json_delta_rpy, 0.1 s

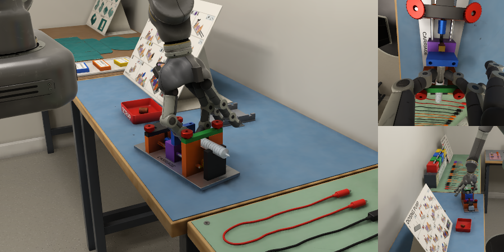R 444 67 89, 8 -17 -98, 99 14 6, 14, tips 0 -20 175, 30 105 171, 0 17 178, -30 104 173. Camera -17 -755 494, 45 81 -38, 87 -49 -2

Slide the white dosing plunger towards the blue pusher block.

{"arm": {"position": {"x": 0.0, "y": -0.7, "z": 0.8}, "rotation": {"roll": -0.2, "pitch": 0.7, "yaw": -0.4}, "grip": 0.00}}
